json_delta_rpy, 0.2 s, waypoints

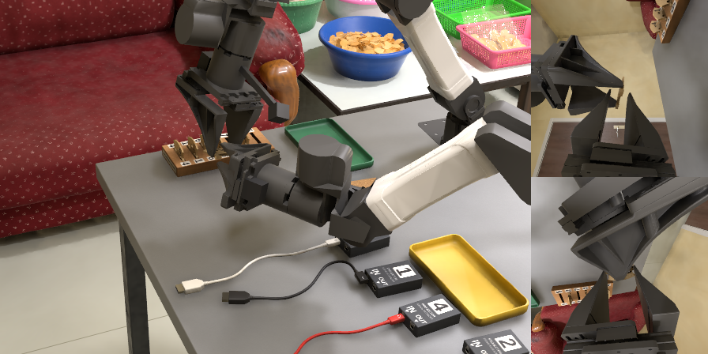R 534 -219 128, 30 -7 -95, 89 39 25, 44. L 533 -212 116, 62 -78 5, 24 13 -96, 28. Camera 890 871 797, -31 -79 -53, -94 35 2

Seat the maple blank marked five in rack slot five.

{"right": {"position": {"x": 0.1, "y": -0.1, "z": 0.0}, "grip": 0.57}, "left": {"position": {"x": 0.5, "y": -2.5, "z": -0.6}, "rotation": {"roll": 0.1, "pitch": 0.1, "yaw": 0.0}}}
